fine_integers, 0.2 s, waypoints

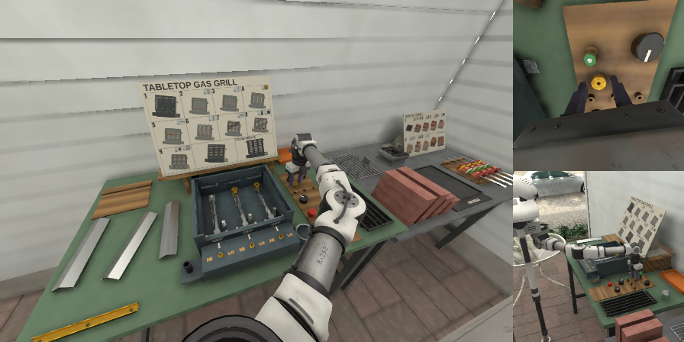R 784 -408 884, 0 0 -100, 17 -99 0, 42. Base. Head -19 38. Camera 252 -28 1443, 75 -25 -62, -32 -95 0
78386,-40768,88364,31270,2640,-6,4207,0,0,0,-3253,6642

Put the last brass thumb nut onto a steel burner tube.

78372,-40745,87716,31228,2595,-8,4207,14,11,0,-3253,6642
